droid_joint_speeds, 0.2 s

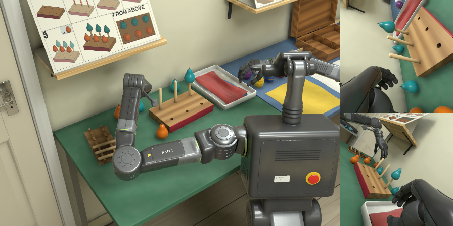R joints 112 34 -86 95 130 -36 -38, 542 55 128, 6 49 -87, 10 86 50, 26, tips 15 26 125, 21 67 126, 4 68 125, -12 68 122, -27 69 109. L joints -60 73 103 114 94 -67 -38, 428 526 128, 32 38 -87, -80 60 -4, 66, tips 15 -6 124, 21 -88 125, 4 -87 125, -13 -88 121, -27 -87 110. Torso joints 109. Base. Camera -870 431 1083, 78 -2 -62, -3 -100 0

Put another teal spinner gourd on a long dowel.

[0.01, 0.00, 0.00, 0.00, 0.00, 0.00, 0.00, 0.72, 0.000, 0.000, 0.000, 0.000, 0.000, 0.000, 0.000, 0.000, 0.000, 0.000, 0.000, 0.000, 0.000, 0.000, 0.000, 0.26, 0.20, -0.46, -0.19, -0.17, 0.14, -0.07, 0.31, 0.000, 0.000, 0.000, 0.000, 0.000, 0.000, 0.000, 0.000, 0.000, 0.000, 0.000, 0.000, 0.000, 0.000, 0.000, -0.002, 0.000, 0.000, 0.00]
